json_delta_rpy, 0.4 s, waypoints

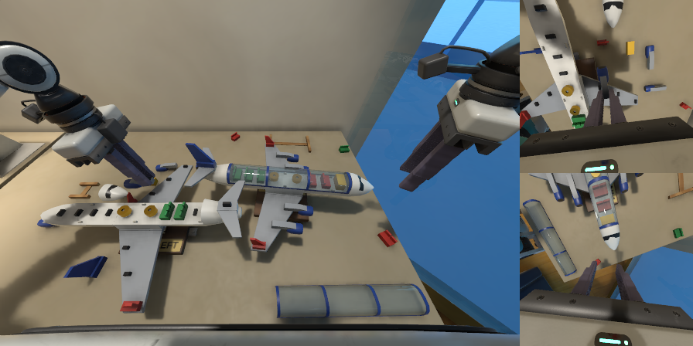R 382 -312 201, 0 0 -100, 87 -50 0, 45. L 429 289 136, 2 -18 -98, 100 3 1, 13. Base. Head 0 49. Camera 148 0 476, 66 0 -75, 0 -100 0

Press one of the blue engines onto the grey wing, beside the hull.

{"right": {"position": {"x": 0.2, "y": -0.1, "z": -0.5}, "rotation": {"roll": 0.4, "pitch": -0.4, "yaw": 0.0}}, "left": {"position": {"x": -16.3, "y": 1.0, "z": -15.5}, "rotation": {"roll": 0.0, "pitch": 0.5, "yaw": -1.5}, "grip": 0.00}, "base": {"forward": 0.1, "left": 0.0, "turn_left": 0.0}, "head": {"pan": -0.1, "tilt": 0.0}}
